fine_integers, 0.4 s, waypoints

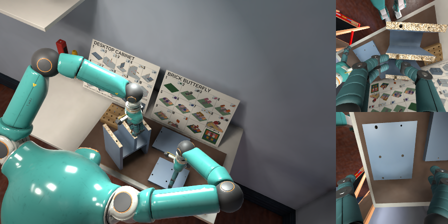R 355 -327 100, 0 0 -100, 100 1 0, 126, tips 0 -87 138, 12 86 139, -12 86 139. L 355 -87 298, -2 -5 -100, 45 89 -5, 13, tips 0 15 145, 12 -15 147, -12 -14 147. Base. Camera -193 -351 1284, 58 14 -80, 41 -90 13
35473,-32670,9983,22096,22317,0,12610,0,-8737,13780,1152,8621,13896,-1151,8631,13899,35468,-8670,29813,-7256,-30478,856,1268,0,1530,14529,1152,-1491,14654,-1151,-1404,14661,0,0,0

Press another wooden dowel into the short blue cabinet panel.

35470,-32675,9958,22096,22317,1,12610,0,-8727,13786,1151,8562,13942,-1151,8640,13890,35498,-8617,28350,-7251,-30472,853,1245,0,1542,14527,1152,-1503,14650,-1152,-1440,14673,11,-3,0
